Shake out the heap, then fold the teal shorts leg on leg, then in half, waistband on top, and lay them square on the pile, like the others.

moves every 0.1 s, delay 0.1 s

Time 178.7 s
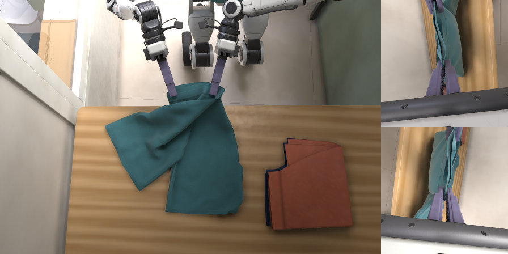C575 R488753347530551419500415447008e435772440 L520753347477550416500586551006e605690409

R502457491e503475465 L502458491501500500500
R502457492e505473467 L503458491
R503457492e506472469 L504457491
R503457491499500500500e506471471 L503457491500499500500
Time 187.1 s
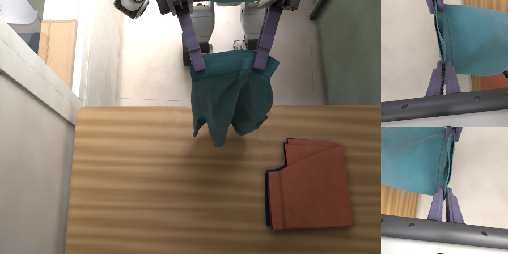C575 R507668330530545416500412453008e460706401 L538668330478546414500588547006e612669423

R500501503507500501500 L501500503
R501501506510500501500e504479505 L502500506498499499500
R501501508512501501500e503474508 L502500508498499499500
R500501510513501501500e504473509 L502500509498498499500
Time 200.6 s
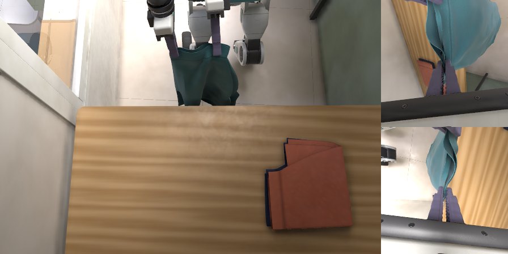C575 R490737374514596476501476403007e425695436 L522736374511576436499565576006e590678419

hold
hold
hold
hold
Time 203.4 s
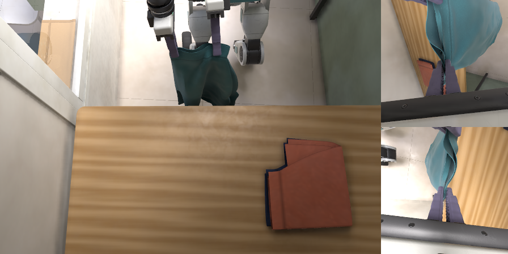C575 R490737374514596476501476403007e425695436 L522736374511576436499565576006e590678419

R500500499499500501500 L501501499499500501500
R500499497499500503500 L501502497499500502500
R501499495498500505500 L502504495498500504500
R501499494497500505500 L502505494497500505500
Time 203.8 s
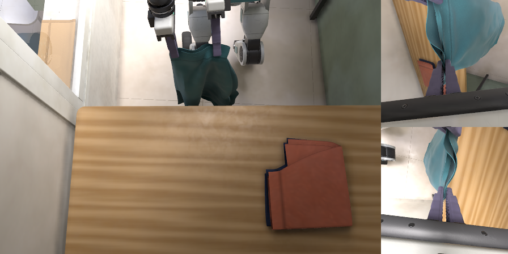C575 R490736373512596475501475403007e426693435 L522737373509575435498566575006e592678418

R501499494497500506500 L502506494497500505500
R501499494497500506500 L502505494497499505500
R502499494497500506500 L502505494497499506500
R501499494497500506500 L501505494497500506500
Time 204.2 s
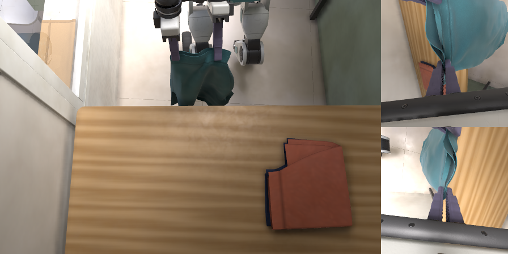C575 R490736370504596471504471404007e429691432 L523739370503573431492569572006e596679417

R501500495498500505500 L501505495498500504500
R501500497498499503500 L501504497499499503500
hold
hold
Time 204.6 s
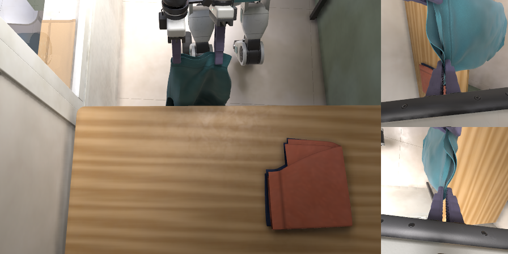C575 R491737369498595468506468405007e431689431 L523741368499571429487570570006e598680416

hold
R500499500
hold
hold
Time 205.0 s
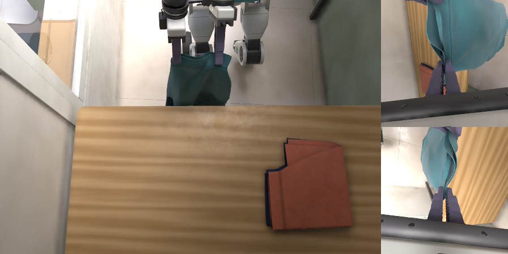C575 R491736369498595468506468405007e431689431 L523741368499571429487570570006e598680416

hold
hold
hold
hold
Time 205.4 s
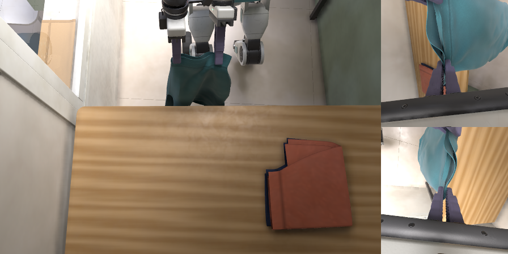C575 R491736369498595468506468405007e431689431 L523741369499571429487570570006e598680416

hold
hold
hold
hold
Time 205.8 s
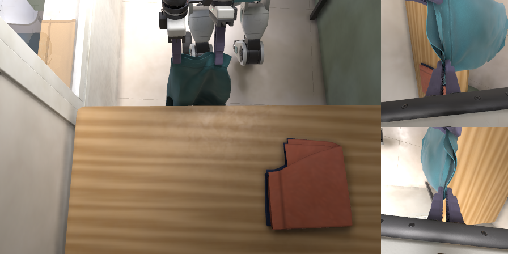C575 R491736369498595468506468405007e431689431 L523741369499571429487570570006e598680416

hold
hold
hold
hold
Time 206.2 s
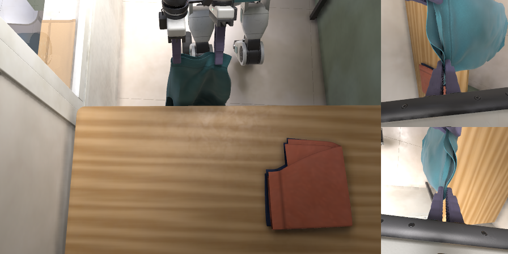C575 R491736369498595468506468405007e431689431 L523741369499571429487570570006e598680416

hold
hold
hold
hold
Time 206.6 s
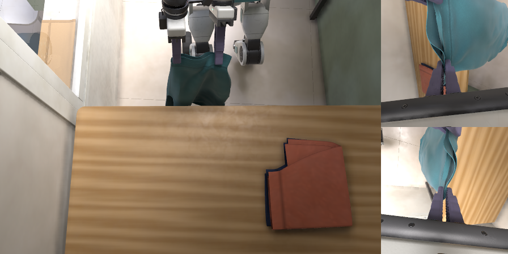C575 R491736369498595468506468405007e431689431 L523741369499571429487570570006e598680416

hold
hold
hold
hold
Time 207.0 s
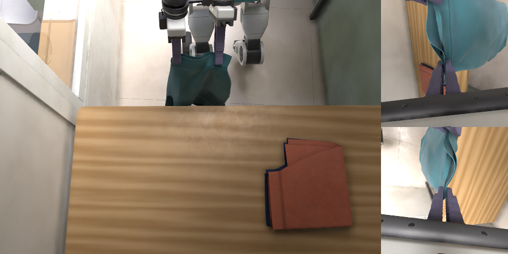C575 R491736369498595468506468405007e431689431 L523741369499571429487570570006e598680416

hold
hold
hold
hold
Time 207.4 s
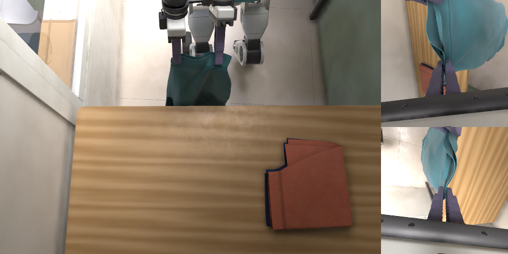C575 R491736369498595468506468405007e431689431 L523741369499571429487570570006e598680416

R500509500 L501509499500500500500
R499520499 L501520499
R499530498501501501500 L500530498501500500500
R499536497e498509496 L500537497
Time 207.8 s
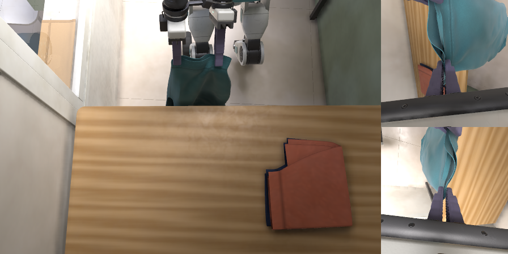C575 R491742368498595468506468405007e430692430 L523747368498571429487570570006e597683414

R500537495501500500500e498509496 L501538495
R500535493 L501535493
R500532492 L501532492
R500528491 L501529491501500500500
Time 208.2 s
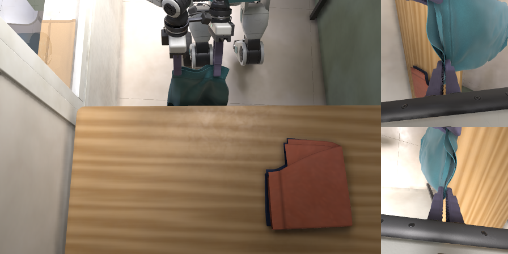C575 R491758366498595469506469405007e430697428 L523763366498571430487569571006e595690410

R500523489 L501524489
R500520486 L501520486
R500518480500498499500 L502517482499499498500
R501517473499497498500 L502514476499497497500
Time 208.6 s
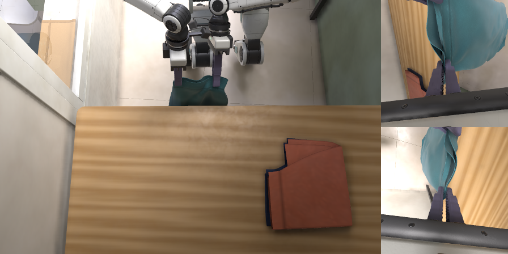C575 R491768360498595469506470405007e431700424 L524773360499572431487569571006e593696408

R501515466498496497500e508505489 L503511470498495497500
R501513462498495496500 L503509468498495497500
R501509467498496497500 L503505472498496497500
R500505475498497498500 L502502478498497497500
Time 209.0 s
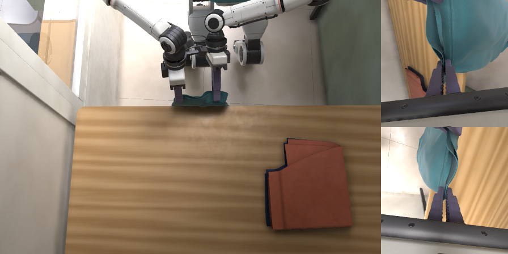C575 R492775346505595468511468406007e435703419 L524778348506571430486571569006e588702407

R500501485498498498500 L502500488498498498500
L501499496
hold
hold
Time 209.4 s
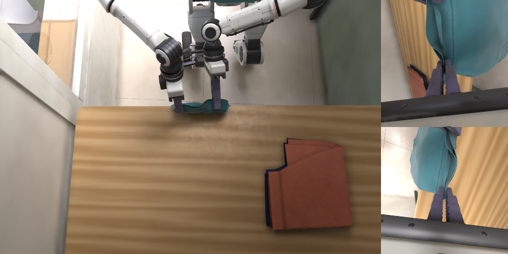C575 R492775341508594467512467407007e435704418 L525778344509569429486572568006e586703407

L501499499
hold
hold
hold
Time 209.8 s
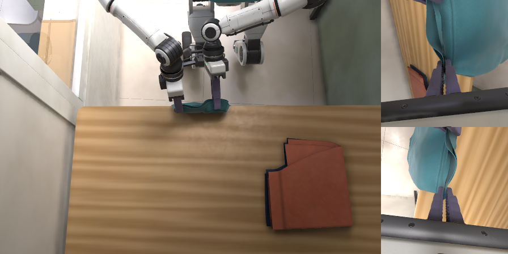C575 R492775341508594467512466407007e435704418 L525778344509569429486572568006e586703407

hold
hold
hold
hold
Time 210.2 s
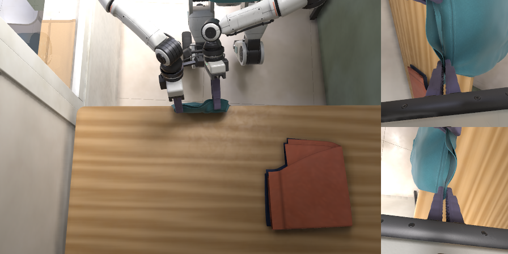C575 R492775341508594467512466407007e435704418 L525778344509569429486572568006e586703407

hold
hold
hold
hold
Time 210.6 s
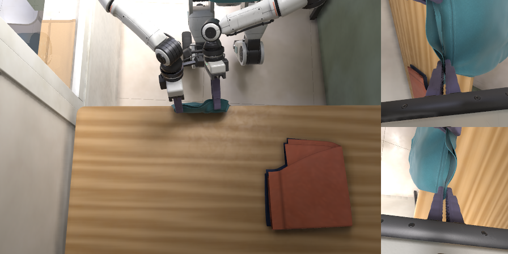C575 R492775341508594467512466407007e435704418 L525778344509569429486572568006e586703407

hold
Le505510496
Le509522492
Le509525492
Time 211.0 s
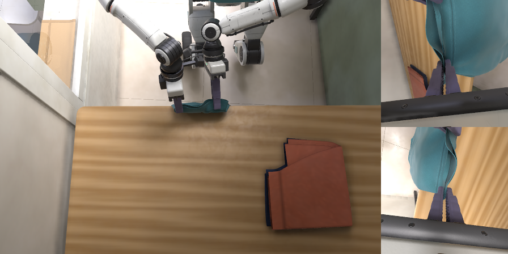C575 R492775341508594467512466407007e435704418 L525778344509570429486572568006e588708405

Le507519495
hold
hold
hold
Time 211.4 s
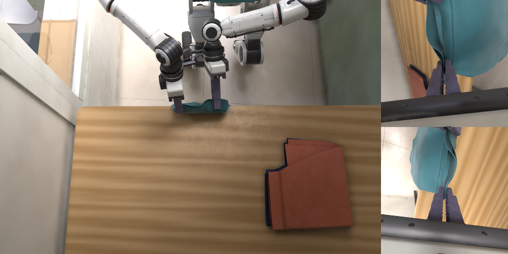C575 R492775341508594467512466407007e435704418 L525778344509570429486572568006e590713404

B502500500
B512500500
B528500500
L501501497 B543500500
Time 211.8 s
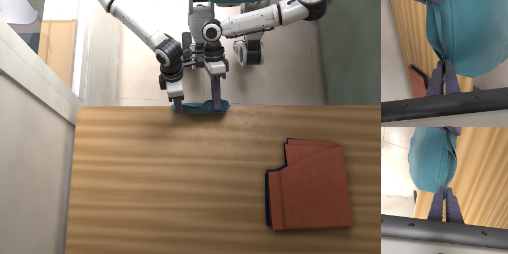C575 R492775338508594467512466407007e435704412 L525778341509569428486572568006e591713399

B552500500
B555500500
B551500500
B541500500
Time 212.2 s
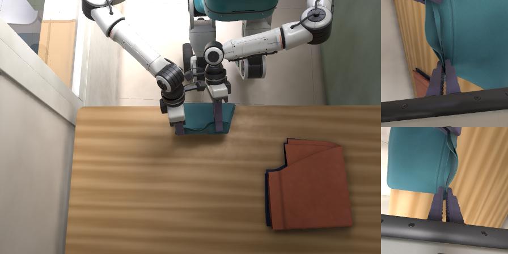C575 R493775315508594467512466407007e437704389 L526778318509570429486572568006e592713376

B527500500
hold
hold
hold
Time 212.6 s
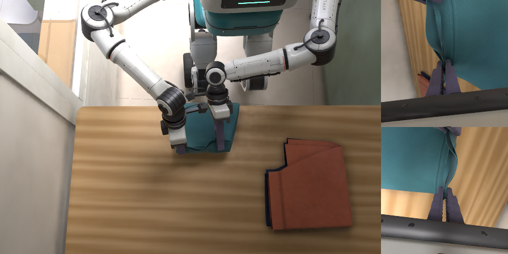C575 R494776305508594467512467407007e437704382 L527778308509570429486572568006e592713369

hold
hold
hold
hold
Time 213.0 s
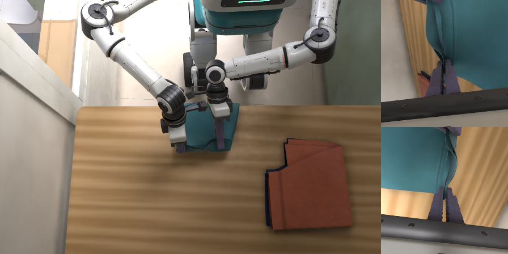C575 R494775306508594467512466407007e437704383 L527778309509569428486572568006e592713369

R500500500 L500500500
hold
hold
hold
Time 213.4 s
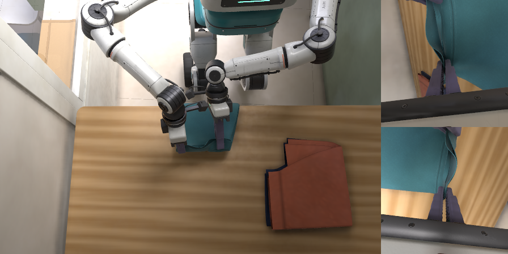C575 R494775306508594467512466407007e437704383 L527778309509569428486572568006e592713369

hold
hold
hold
hold
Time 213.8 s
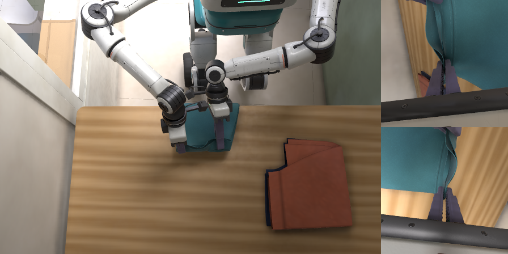C575 R494775306508594467512466407007e437704383 L527778309509569428486572568006e592713369

hold
hold
R499500494498500499500 L500500494499500499500
R499500488497500498500 L501499487497500499500
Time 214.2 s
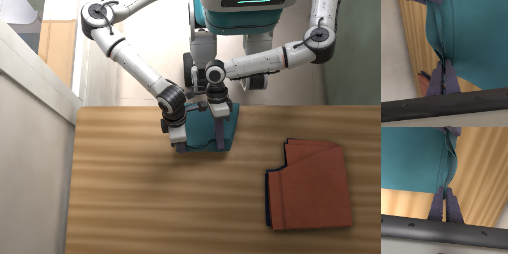C575 R494775306508594467512466407007e437705383 L527778308510569428486572568006e592713369

R500500481495500497500 L502498480495501498500
R502498476493500497500 L503496475493501497500
R502497475493500496500 L503494473492501497500
R502496475493500496500 L503493473492501498500
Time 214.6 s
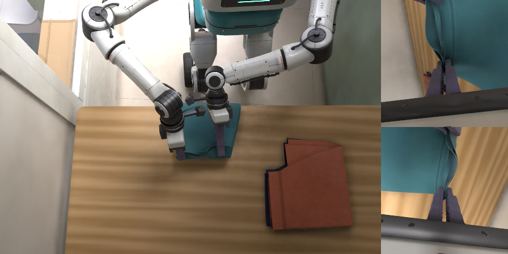C575 R494775298512591461511459409007e438706382 L527777301511564424489576563006e590714369

R502495475492500497500 L504492474492501498500
R503494476492500497500 L504491476492501498500
R503490477492500497500 L504488476492501497500
R503486477492500498500 L504484475492500497500
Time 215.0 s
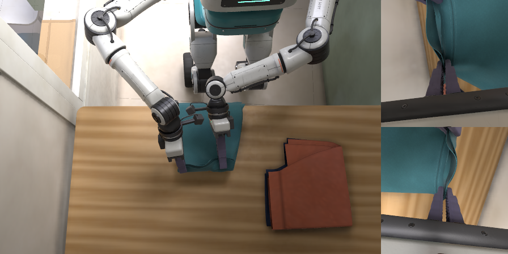C575 R496773288517586451508450414007e439708380 L528774290511556418492583555006e589715370

R503482476492501498500 L504479475491500498500
R503478477492501498500e505495497 L504475476491500498500e499502501
R502474479492500498500e505492498 L503472479492500498500e501504500
R502472482492500499500 L503471482492500498500
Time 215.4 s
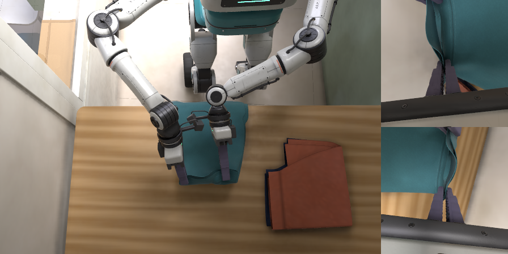C575 R497764277519578441506439421007e441707378 L530764278513544411496590544006e587716370

R501472486492501499500 L502471485492500499500
R501471490493501499500 L501471489493500499500
R500471493494500500500 L501471493493500499500
R500471494494500500500 L501470495494500499500e504493501
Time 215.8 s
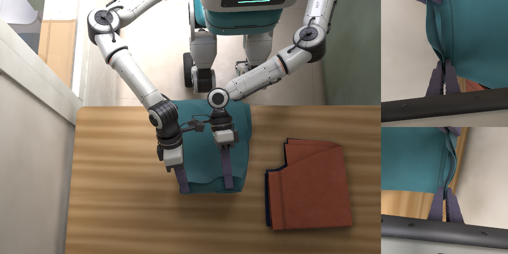C575 R498752271520571433504431428007e442704379 L531752273513535407498594535006e586713371

R500470496495500500500 L501469496494500500500
R500470497495500500500 L501470496495500500500
R500475498496500500500 L500475498496500499500
R500482499 L501482499
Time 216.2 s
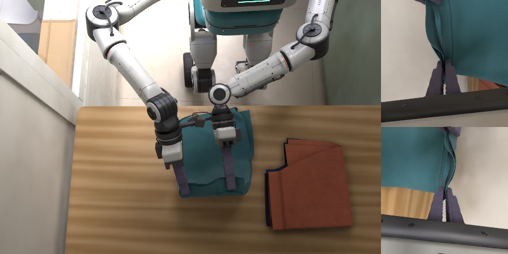C575 R498741269520566428505426433007e442702380 L531740271513528405498596528006e587710371

R500490499499500500500 L500490500498500500500
hold
R499500500
hold
